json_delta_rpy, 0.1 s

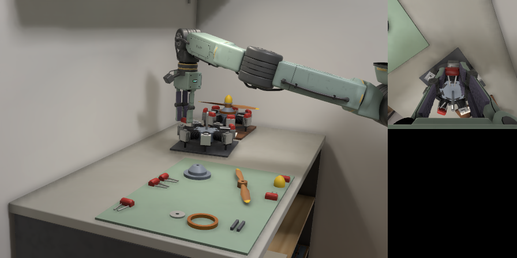R 839 -80 117, -1 0 -100, 85 -52 -1, 29. Base. Camera 260 1296 442, 36 -90 -24, -92 -38 5

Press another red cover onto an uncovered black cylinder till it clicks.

{"arm": {"position": {"x": -0.2, "y": -0.6, "z": -4.2}, "grip": 0.14}}
